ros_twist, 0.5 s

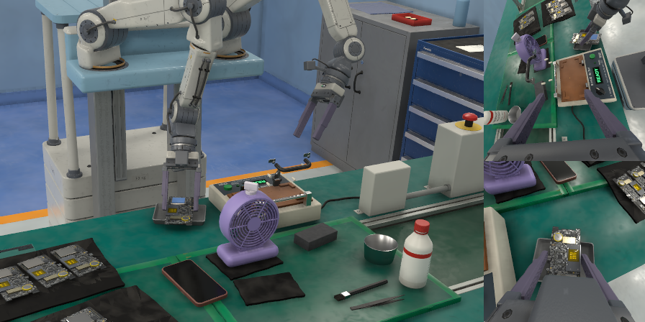R 628 -103 783, 53 -26 -81, -44 -90 0, 66. L 698 214 960, 22 -59 -78, -96 0 -28, 80. Camera 2001 -670 1555, -81 43 -40, 46 89 4

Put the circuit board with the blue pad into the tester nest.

right_twist: {linear: {x: 0.004, y: 0.031, z: 0.089}, angular: {x: 0.00, y: 0.00, z: 0.53}}
right_gripper: {position: 0.056}
left_twist: {linear: {x: 0.000, y: 0.000, z: 0.000}, angular: {x: 0.00, y: 0.00, z: 0.00}}
left_gripper: {position: 0.080}
